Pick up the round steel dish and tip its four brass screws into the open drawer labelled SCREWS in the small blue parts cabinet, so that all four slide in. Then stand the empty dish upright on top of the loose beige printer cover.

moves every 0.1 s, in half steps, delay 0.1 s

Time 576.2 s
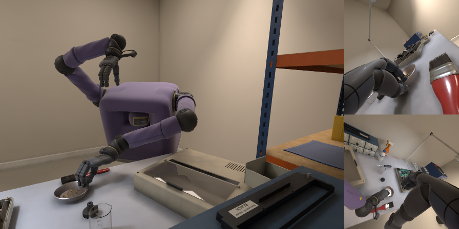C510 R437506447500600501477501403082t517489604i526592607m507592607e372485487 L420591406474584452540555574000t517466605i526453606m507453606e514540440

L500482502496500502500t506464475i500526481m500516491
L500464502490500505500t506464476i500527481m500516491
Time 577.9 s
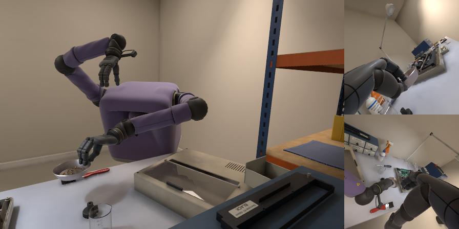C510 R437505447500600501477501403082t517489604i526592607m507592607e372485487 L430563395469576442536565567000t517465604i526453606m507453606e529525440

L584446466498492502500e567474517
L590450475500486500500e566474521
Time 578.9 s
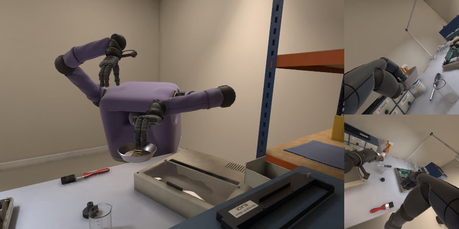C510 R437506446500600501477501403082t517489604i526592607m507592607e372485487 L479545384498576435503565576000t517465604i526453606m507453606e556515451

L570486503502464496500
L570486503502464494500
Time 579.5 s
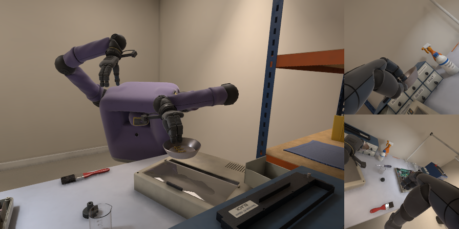C510 R437506446500600501477501403082t517489604i526592607m507592607e372485487 L503542384529577444477563575000t517465604i526453606m507453606e558513453

L556492502515472483500
L558494502517472483500
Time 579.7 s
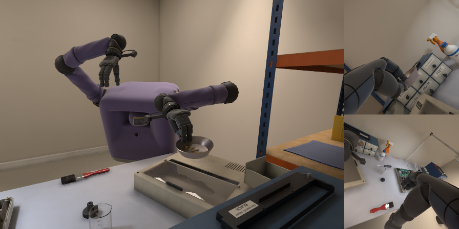C510 R437505447500600501477501403082t517489604i526592607m507592607e372485487 L510541384539578451473560575000t517465604i526453606m507453606e557512453

L558494502519472485500
L560494503519472487500
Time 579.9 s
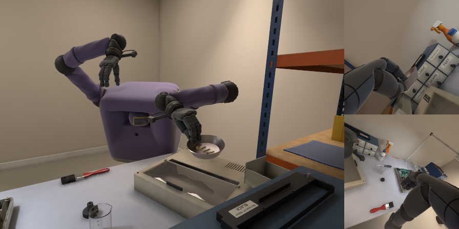C510 R437506446500600501477501403082t517489604i526592607m507592607e372485487 L517541384549578461468557576000t517465604i526453606m507453606e557511453

L562494503521474486500m500519488e496490500
L566496501521474486500
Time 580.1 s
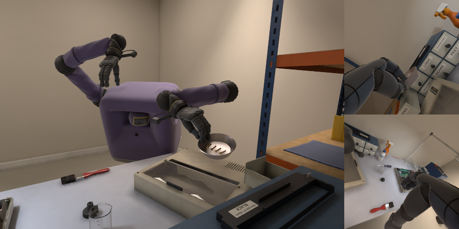C510 R437506446500600501477501403082t517489604i526592607m507592607e372485487 L524541385556578473463553576000t517465604i526453606m507453606e558510454

L568496501523474486500
L572498501525476488500
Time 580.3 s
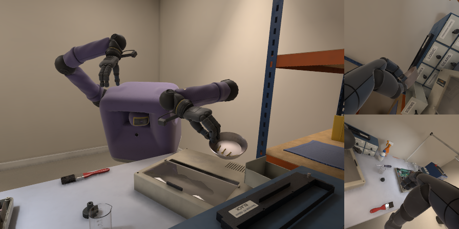C510 R437506446500600501477501403082t517489604i526592607m507592607e372485487 L531541385562577485458549577000t517465604i526453606m507453606e558510454

L574500502527478488500
L578502502527480488500e502498502
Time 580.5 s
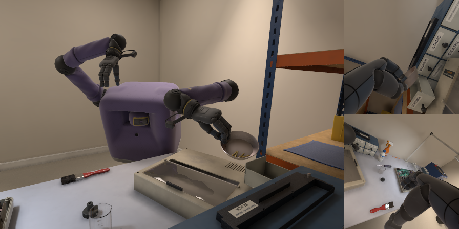C510 R437506446500600501477501403082t517489604i526592607m507592607e372485487 L539541385566575499453543577000t517465604i526453606m507453606e559510454

L578502500527484490500
L576502500527488492500
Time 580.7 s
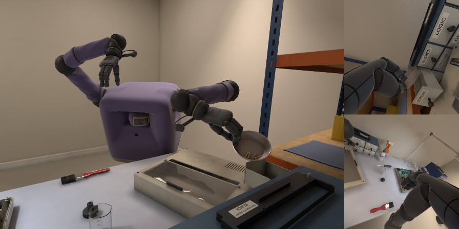C510 R437506446500600501477501403082t517489604i526592607m507592607e372485487 L548541385569572511449537578000t517465604i526453606m507453606e559510455

L568504501526492494500
L552504502518496495500
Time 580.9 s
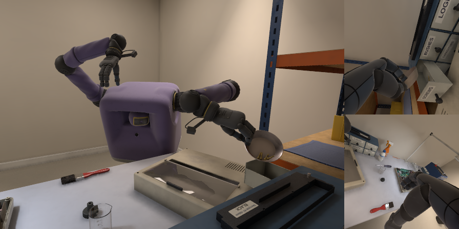C510 R437506446500600501477501403082t517489604i526592607m507592607e372485487 L557542385570568522446530579000t517465604i526453606m507453606e561511456

L534502501512498495500
L520498502508500497500
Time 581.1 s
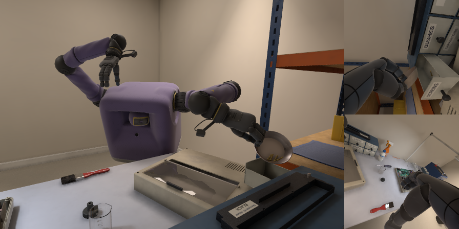C510 R438506446500600501477501403082t517489604i526592607m507592607e372485487 L562543385571565527446526580000t517465604i526453606m507453606e562511456

L510496503504500498500
hold
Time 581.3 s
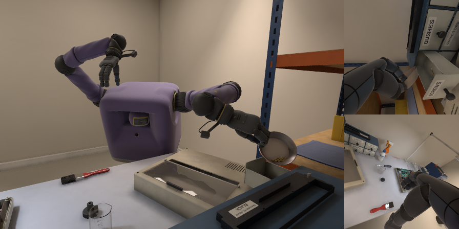C510 R437506446500600501477501403082t517489604i526592607m507592607e372485487 L564543385571564529446524581000t517465604i526453606m507453606e562512456

hold
L498496502
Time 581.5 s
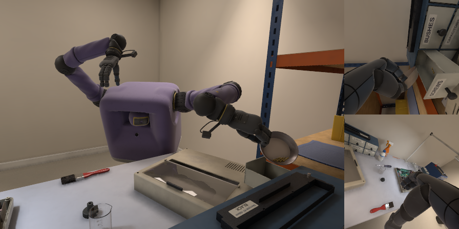C510 R437506446500600501477501403082t517489604i526592607m507592607e372485487 L564543385571564529446524581000t517465604i526453606m507453606e562512456

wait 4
L496494504
Lt507462473m500520488
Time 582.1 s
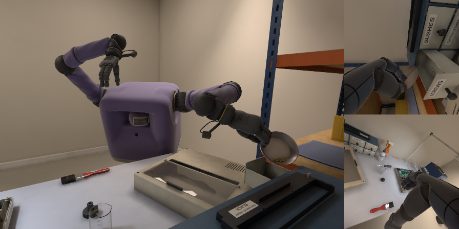C510 R437506446500600501477501403082t517489604i526592607m507592607e372485487 L564543385572564529446524581000t517465604i526453606m507453606e562512456

L496496502
hold
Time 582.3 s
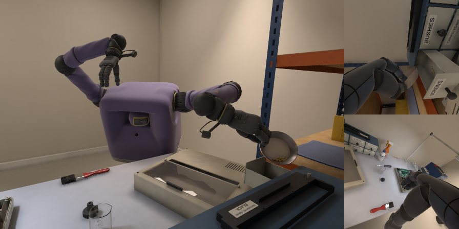C510 R437506446500600501477501403082t517489604i526592607m507592607e372485487 L564543385571564529446524581000t517465604i526453606m507453606e562512456

hold
L490498497510500497500
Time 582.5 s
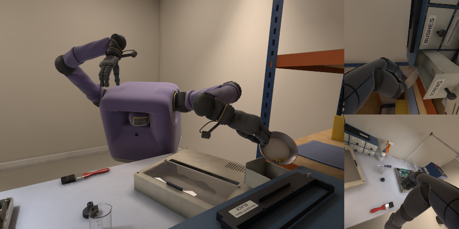C510 R437506446500600501477501403082t517489604i526592607m507592607e372485487 L564543385571564529446524581000t517465604i526453606m507453606e562512456

L481502491522500494500
L481518489529500492500e452504470
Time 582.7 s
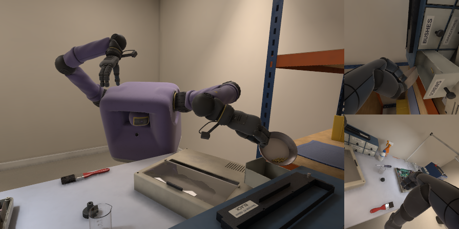C510 R437506447500600501477501403082t517489604i526592607m507592607e372485487 L562544384573560534446519582000t517465604i526453606m507453606e558512454

L487530491531500492500e449510468
L493532492532502494500
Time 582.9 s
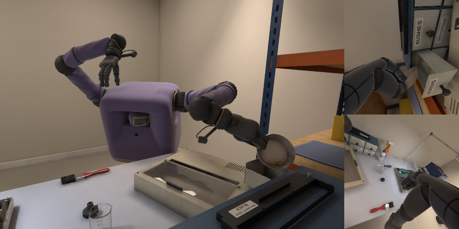C510 R437506446500600501477501403082t517489604i526592607m507592607e372485487 L561547383574553541447511584000t517465604i526453606m507453606e553512451

L496526494530502494500
L498516496524500494500
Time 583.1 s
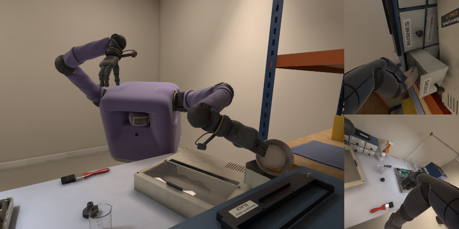C510 R437506446500600501477501403082t517489604i526592607m507592607e372485487 L560550382576546546447502585000t517465604i526453606m507453606e550514448

L498508498522500494500
L498502498522502494500
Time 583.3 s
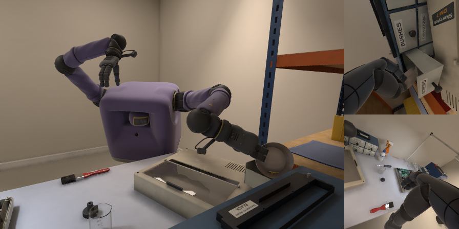C510 R437506446500600501477501403082t517489604i526592607m507592607e372485487 L560552381576541550447496585000t517465604i526453606m507453606e547516447

L498496498522502494500
L498494498520500494500
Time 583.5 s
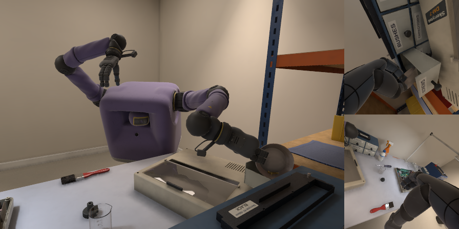C510 R437506446500600501477501403082t517489604i526592607m507592607e372485487 L560552381578535553447490584000t517465604i526453606m507453606e544516446

L498496498520500494500
L498496498522500494500
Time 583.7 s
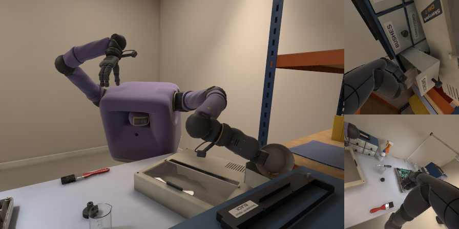C510 R437506446500600501477501403082t517489604i526592607m507592607e372485487 L560551380578529555447485583000t517465604i526453606m507453606e541518444

L496496498524500494500
L498496498525502492500
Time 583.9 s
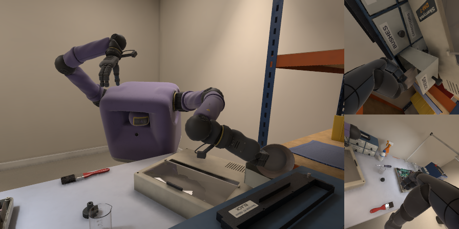C510 R437506446500600501477501403082t517489604i526592607m507592607e372485487 L560551380578522558446478581000t517465604i526453606m507453606e538519443

L498496498529502492500
L498498498529500492500
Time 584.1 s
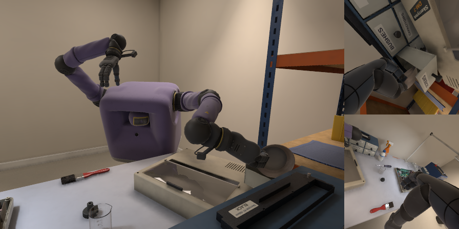C510 R437506446500600501477501403082t517489604i526592607m507592607e372485487 L560551379579513559446471579000t517465604i526453606m507453606e534521442

L496498498526500494500
L498498500516502497500
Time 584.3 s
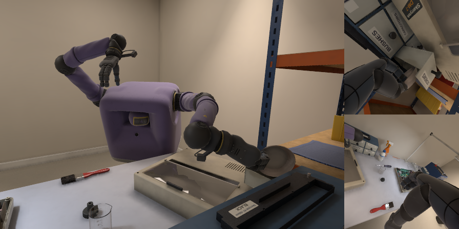C510 R437506446500600501477501403082t517489604i526592607m507592607e372485487 L559551378579506561445464575000t517465604i526453606m507453606e529525440

L498496504
L500496506500500498500
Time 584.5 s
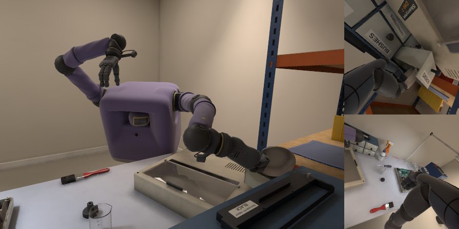C510 R437506446500600501477501403082t517489604i526592607m507592607e372485487 L559551378580504560445462575000t517465604i526453606m507453606e528525440

hold
L498496506
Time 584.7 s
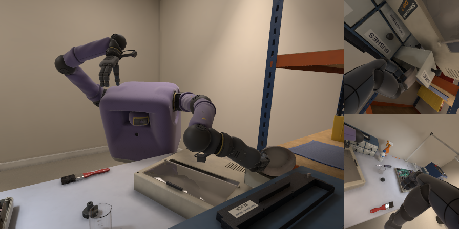C510 R437506447500600501477501403082t517489604i526592607m507592607e372485487 L560551378579503561445463575000t517465604i526453606m507453606e528526440

hold
hold
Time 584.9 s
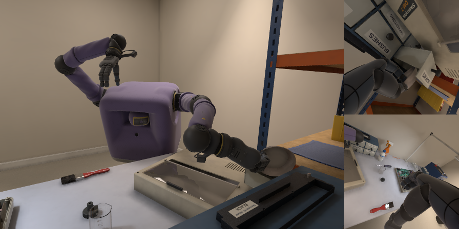C510 R437506446500600501477501403082t517489604i526592607m507592607e372485487 L559551378579503561445463575000t517465604i526453606m507453606e528525440

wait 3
L501496508
hold
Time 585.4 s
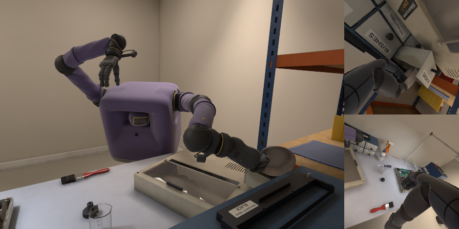C510 R437506446500600501477501403082t517489604i526592607m507592607e372485487 L560551378580503561445463575000t517465604i526453606m507453606e528525440

Lt507462474m500520487
hold
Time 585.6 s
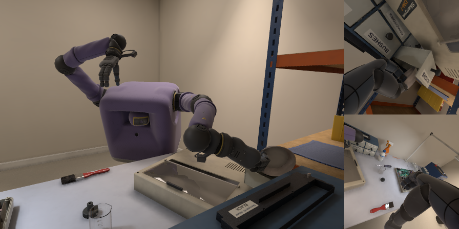C510 R437506446500600501477501403082t517489604i526592607m507592607e372485487 L560551378580503561445463575000t517465604i526453606m507453606e529525440

hold
L499486508490500503500
L499474510480500506500
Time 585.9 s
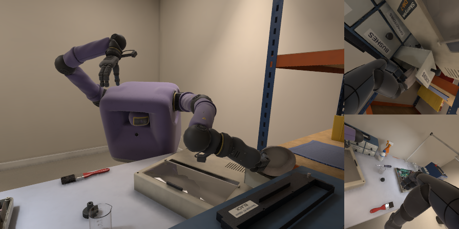C510 R437506446500600501477501403082t517489604i526592607m507592607e372485487 L560551379580506560445465576000t517465604i526453606m507453606e530524441

L501462512472498506500
L501460512468498506500e529458516
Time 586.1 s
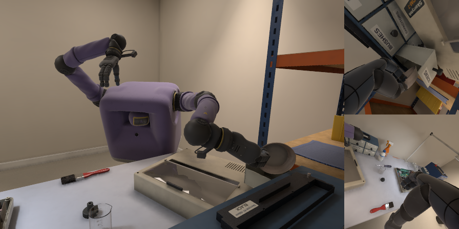C510 R437506447500600501477501403082t517489604i526592607m507592607e372485487 L560547379579514560446471579000t517465604i526453606m507453606e534520442

L499458512467500509500
L499458514467502509500
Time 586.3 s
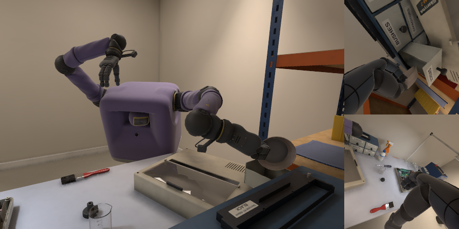C510 R437506446500600501477501403082t517489604i526592607m507592607e372485487 L560544380579523557447479582000t517465604i526453606m507453606e539514444

L498462520469508508500
L496468526473516508500
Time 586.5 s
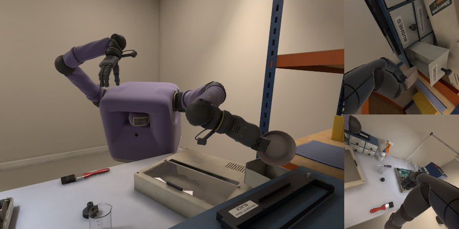C510 R437506446500600501477501403082t517489604i526592607m507592607e372485487 L560540382579533552450488585000t517465604i526453606m507453606e545510447

L493478535477522508500
L489486541477526508500
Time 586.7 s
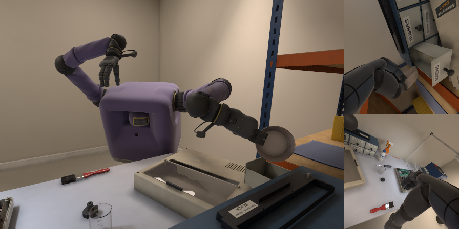C510 R437506447500600501477501403082t517489604i526592607m507592607e372485487 L560538385582539542457494590000t517465604i526453606m507453606e553507452

L489492545479528510500
L489494545479528512500
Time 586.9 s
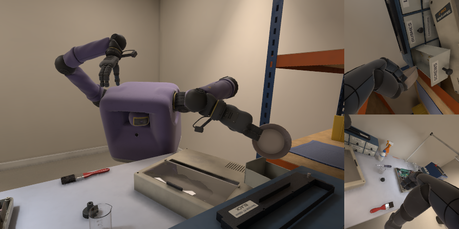C510 R437506447500600501477501403082t517489604i526592607m507592607e372485487 L559537389584545529467501594000t517465604i526453606m507453606e561507458

L489498543479528512500
L491500543481528511500
